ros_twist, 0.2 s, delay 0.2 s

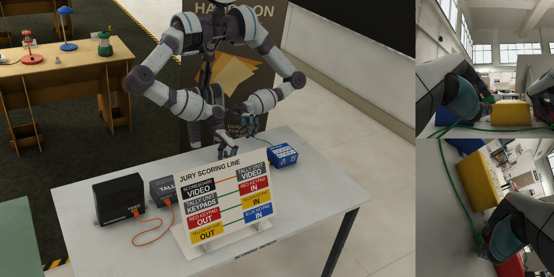R 593 -226 27, 33 -39 -86, 88 45 13, 11, tips 21 36 153, 23 80 155, 9 55 93. L 507 -23 95, 78 -47 -41, -57 -26 -78, 8, tips 21 -42 153, 30 -72 155, 6 -70 154. Base. Camera 1856 -1100 1268, -70 42 -58, 48 88 6

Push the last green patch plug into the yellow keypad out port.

right_twist: {linear: {x: -0.001, y: 0.000, z: -0.002}, angular: {x: 0.00, y: 0.00, z: 0.00}}
right_gripper: {position: 0.001}
right_thumb: {thumb_x: 0.001, thumb_y: 0.010, thumb_z: 0.002}
right_index: {index_x: -0.001, index_y: -0.018, index_z: 0.000}
right_middle: {middle_x: 0.000, middle_y: 0.000, middle_z: 0.000}
left_twist: {linear: {x: 0.000, y: 0.000, z: 0.000}, angular: {x: 0.00, y: 0.00, z: 0.00}}
left_gripper: {position: 0.000}
left_thumb: {thumb_x: 0.000, thumb_y: 0.000, thumb_z: 0.000}
left_index: {index_x: 0.000, index_y: 0.000, index_z: 0.000}
left_middle: {middle_x: 0.000, middle_y: 0.000, middle_z: 0.000}
cmd_vel: {linear: {x: 0.000, y: 0.000}, angular: {z: 0.00}}
